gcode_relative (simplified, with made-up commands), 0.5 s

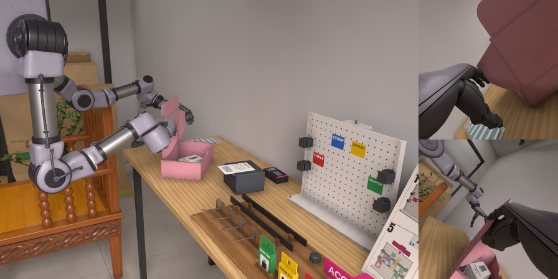R 457 -85 162, 48 54 -69, 40 56 73, 19, tips 16 42 124, 26 105 124, 5 47 124, -11 51 121, -29 52 109. L 676 132 120, 23 -37 -90, -51 74 -44, 80, tips 15 1 125, 25 -93 125, 5 -94 125, -15 -95 122, -38 -93 108. Base. Camera -215 -1241 588, 58 75 -31, 79 -61 0

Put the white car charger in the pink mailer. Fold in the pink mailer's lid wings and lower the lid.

T1 G91 G1 X0.0 Y0.0 Z0.0 A0.0 B0.0 C0.0 S1.3
T1 M100 (index) 0.2 -2.3 0.6
T2 G91 G1 X6.0 Y-19.9 Z-0.1 A0.0 B0.0 C0.0 S80.7
T2 M100 (index) -0.2 -1.2 -0.4
